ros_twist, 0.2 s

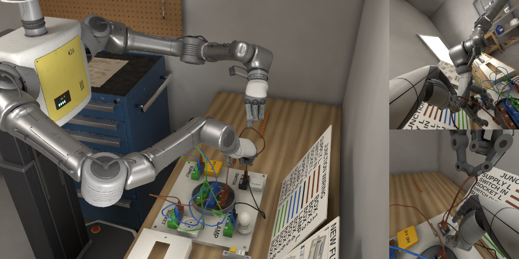R 668 95 155, -27 27 -92, 79 61 -5, 20, tips 14 25 134, 16 76 136, 7 47 80, -11 44 71. L 701 117 286, 8 -33 -94, -20 92 -34, 0, tips 19 -46 123, 19 -58 124, 7 -48 68, -12 -47 60. Base. Camera 912 -895 966, -30 77 -56, 94 35 -3

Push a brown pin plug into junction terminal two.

right_twist: {linear: {x: -0.040, y: 0.056, z: -0.002}, angular: {x: -0.02, y: 0.04, z: 0.01}}
right_gripper: {position: 0.021}
right_thumb: {thumb_x: 0.000, thumb_y: 0.000, thumb_z: 0.000}
right_index: {index_x: 0.000, index_y: 0.000, index_z: 0.000}
right_middle: {middle_x: 0.000, middle_y: 0.000, middle_z: 0.000}
right_ring: {ring_x: 0.000, ring_y: 0.000, ring_z: 0.000}
left_twist: {linear: {x: 0.000, y: 0.003, z: 0.000}, angular: {x: 0.00, y: 0.00, z: 0.00}}
left_gripper: {position: 0.000}
left_thumb: {thumb_x: 0.000, thumb_y: 0.000, thumb_z: 0.000}
left_index: {index_x: 0.000, index_y: 0.000, index_z: 0.000}
left_middle: {middle_x: 0.000, middle_y: 0.000, middle_z: 0.000}
left_ring: {ring_x: 0.000, ring_y: 0.000, ring_z: 0.000}
cmd_vel: {linear: {x: 0.000, y: 0.000}, angular: {z: 0.00}}
